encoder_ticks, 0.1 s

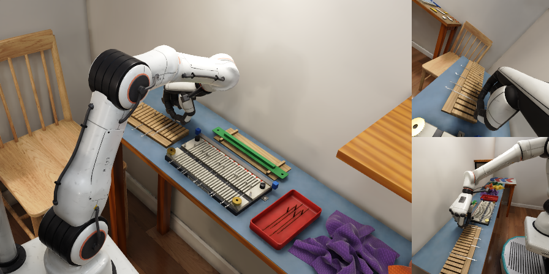R joints -14 20 97 27 74 -122, 557 290 50, -1 9 -100, -5 99 9, 0, tips 25 57 154, 27 75 156, 10 64 89, -14 60 80, -31 60 73. Torso joints 339. Base. Camera -182 -648 936, 53 57 -62, 77 -63 8
1883,2277,3147,2351,2894,664,0,25,57,154,27,75,156,10,64,89,-14,60,80,-31,60,73,339,0,0,2048

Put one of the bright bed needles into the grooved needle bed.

1883,2274,3140,2343,2903,671,0,26,62,151,27,69,154,10,64,89,-14,62,79,-31,60,72,339,0,0,2048
